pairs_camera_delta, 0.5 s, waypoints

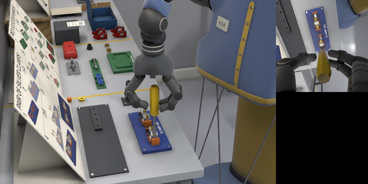R 46 46 1300, 3 87 49, 100 1 -7, 30, tips 0 -27 159, 15 26 160, -15 26 160. Base. Camera 813, -2 -87 -49

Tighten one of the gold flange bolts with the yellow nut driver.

position x=+0 y=+0 z=-1 rotation rx=-1.6 ry=-48.3 rz=-27.1 grip=-1 thumb thumb_x=+0 thumb_y=+0 thumb_z=+0 index index_x=+0 index_y=+0 index_z=+0 | base forward=+0 left=+0 turn_left=+0.0
